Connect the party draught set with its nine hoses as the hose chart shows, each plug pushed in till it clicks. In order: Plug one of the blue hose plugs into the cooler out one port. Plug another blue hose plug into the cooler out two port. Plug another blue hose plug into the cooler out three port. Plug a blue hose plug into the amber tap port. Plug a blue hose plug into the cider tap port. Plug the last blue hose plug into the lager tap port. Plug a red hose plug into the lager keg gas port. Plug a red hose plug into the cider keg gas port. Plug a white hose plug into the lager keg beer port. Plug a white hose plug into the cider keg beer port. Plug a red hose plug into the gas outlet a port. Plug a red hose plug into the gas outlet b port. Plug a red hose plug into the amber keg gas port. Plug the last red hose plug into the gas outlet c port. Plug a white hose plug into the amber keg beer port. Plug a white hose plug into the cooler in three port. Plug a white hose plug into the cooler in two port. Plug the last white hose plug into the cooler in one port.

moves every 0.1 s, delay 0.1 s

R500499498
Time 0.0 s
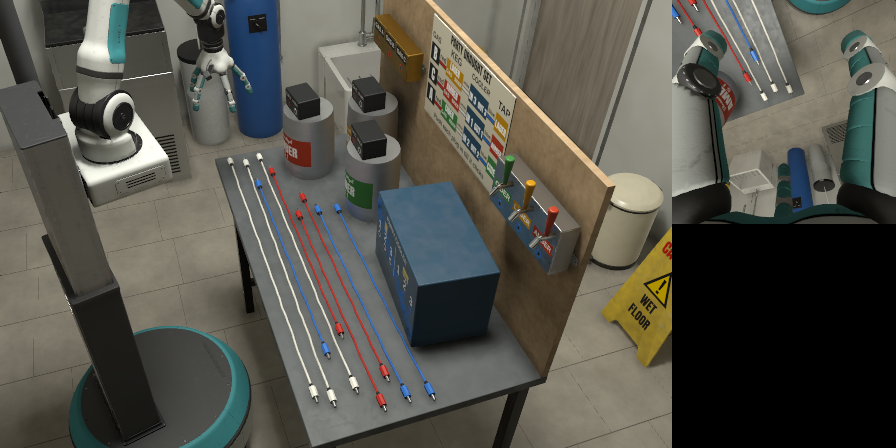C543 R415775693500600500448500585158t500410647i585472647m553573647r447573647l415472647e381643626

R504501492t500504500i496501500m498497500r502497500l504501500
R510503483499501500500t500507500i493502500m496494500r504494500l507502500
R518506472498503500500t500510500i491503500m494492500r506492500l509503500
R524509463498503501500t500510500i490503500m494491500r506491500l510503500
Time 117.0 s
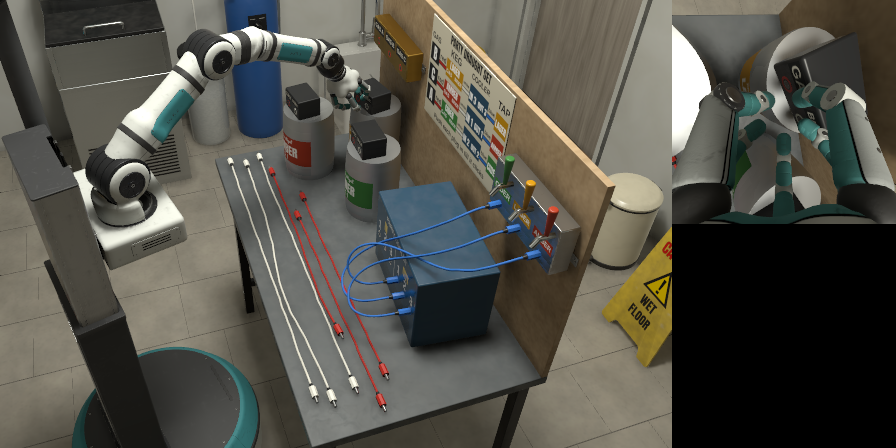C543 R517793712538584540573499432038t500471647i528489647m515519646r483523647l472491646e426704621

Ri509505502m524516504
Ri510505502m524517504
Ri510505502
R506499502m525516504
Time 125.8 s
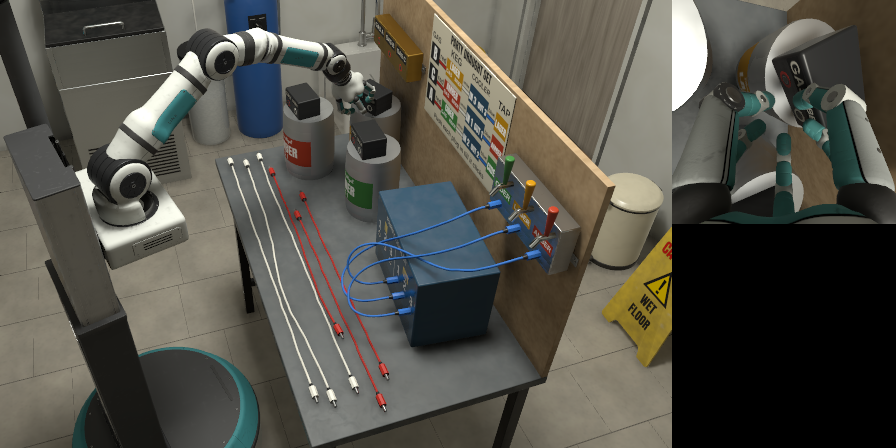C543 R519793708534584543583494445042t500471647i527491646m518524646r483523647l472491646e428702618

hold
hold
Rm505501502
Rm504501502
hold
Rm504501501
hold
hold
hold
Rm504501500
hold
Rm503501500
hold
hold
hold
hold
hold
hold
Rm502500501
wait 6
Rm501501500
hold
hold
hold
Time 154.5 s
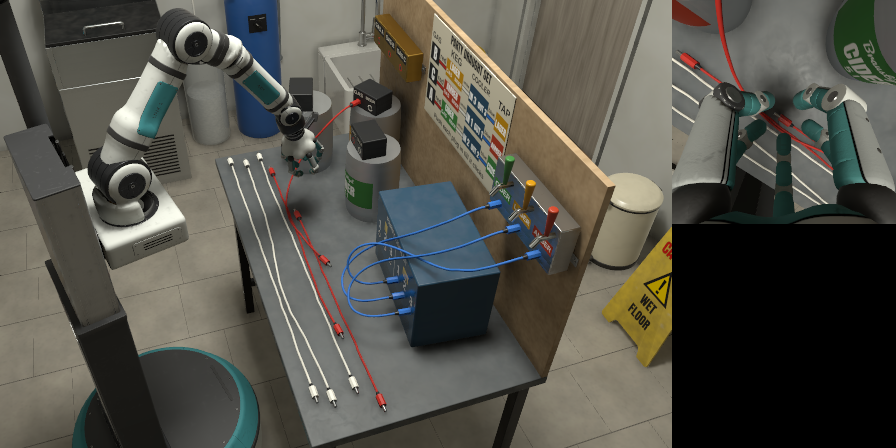C543 R478821662515596524509523403042t500471647i528491646m517523646r483523647l473491646e416683604

R487537476490487507500
R489536481491489506500
R493533487493490505500
R496528493495492504500
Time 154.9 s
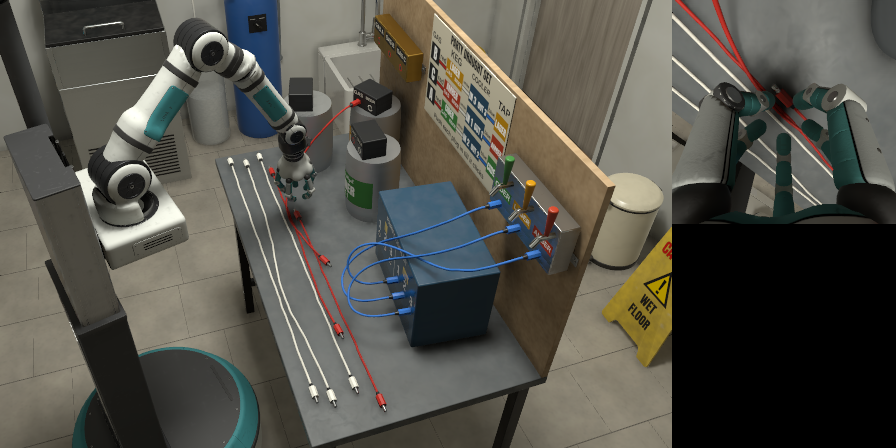C543 R472838652502599511526510404042t500471647i528491646m517523646r483523647l473491646e424691608

R498523496497494503500
R499516498498496502500
R500506499
hold
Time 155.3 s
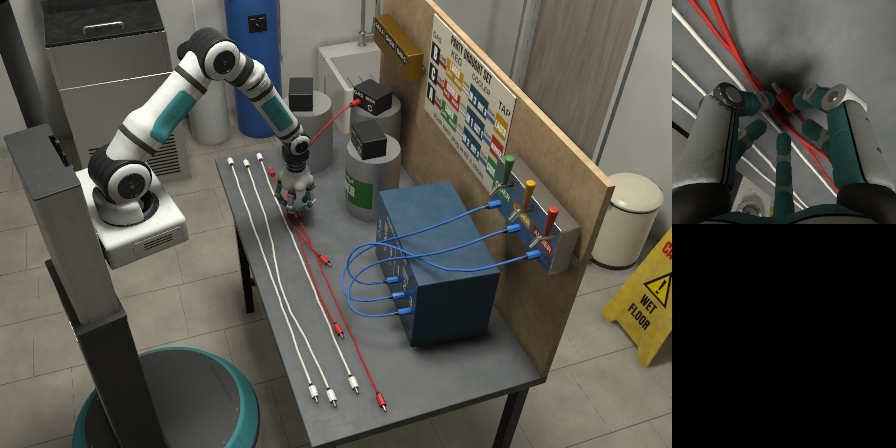C543 R471847651497600507534507406042t500471647i528491646m517523646r483523647l473491646e429698612

hold
R500499499
hold
R501499500
R501499500
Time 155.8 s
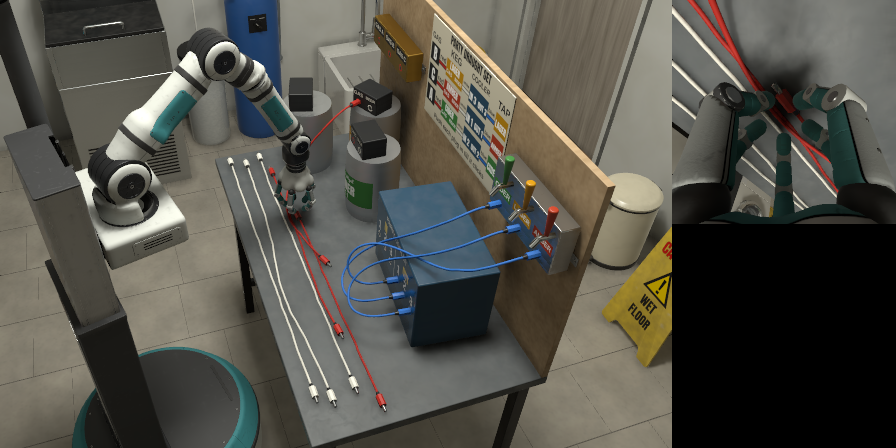C543 R471847651497600507533507406042t500471647i528491646m517523646r483523647l473491646e429699612

hold
hold
R498502502507500503500
R497505505515500506500
R498507506517500506500
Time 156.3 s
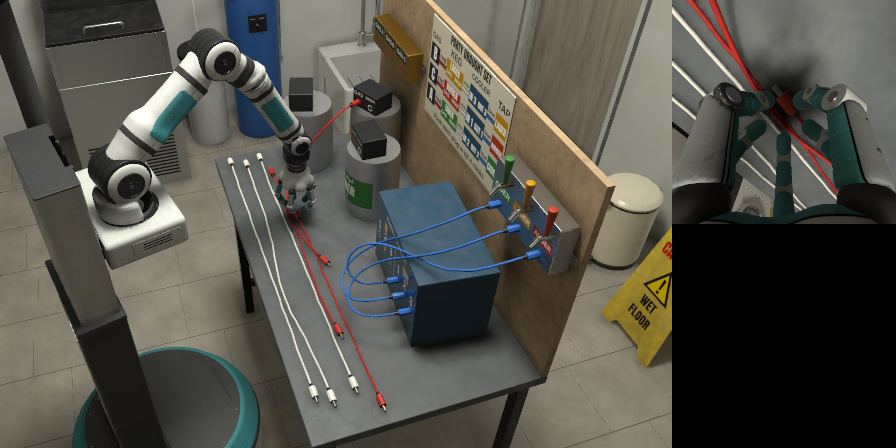C543 R471847652496599511533512406042t500471647i528491646m517523646r483523647l473491646e430699612

R499507506516500505500
R499510503511500503500
R500512500
R499510499
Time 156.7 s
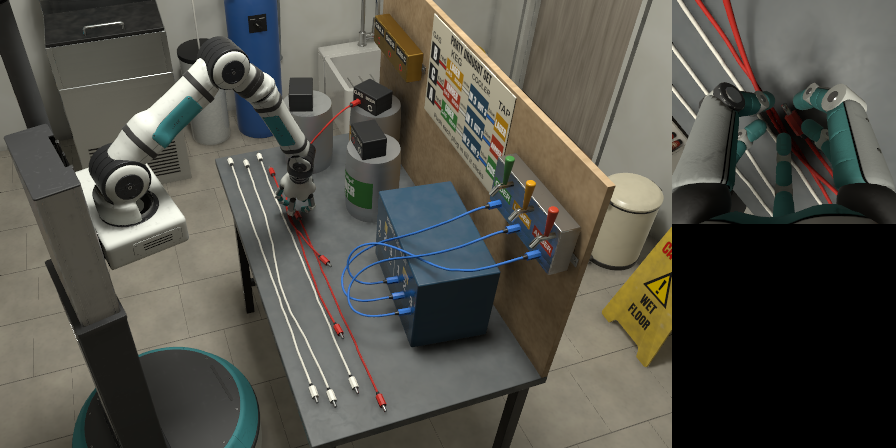C543 R471851655489594531532533411042t500471647i528491646m517523646r483523647l473491646e436703609

R500506499
R503502500
R507500501
R508499502
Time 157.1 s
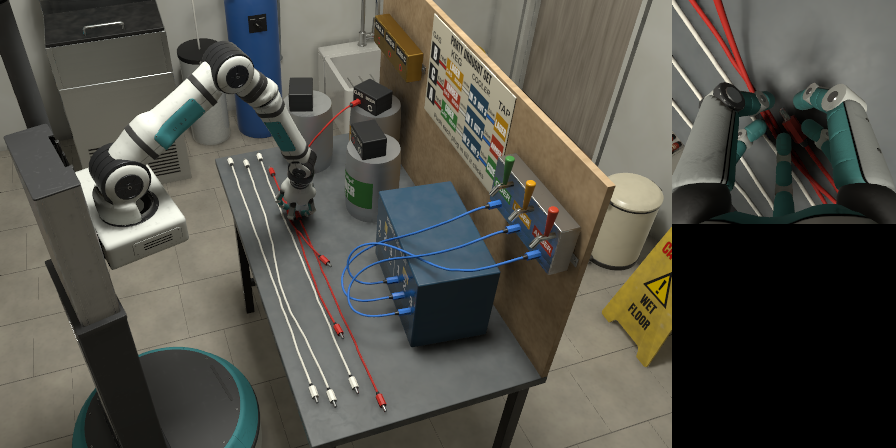C543 R471854656488594532532534411042t500471647i528491646m517523646r483523647l473491646e437706609

R507498501
R504496501
R501494499
R499491496495502499500
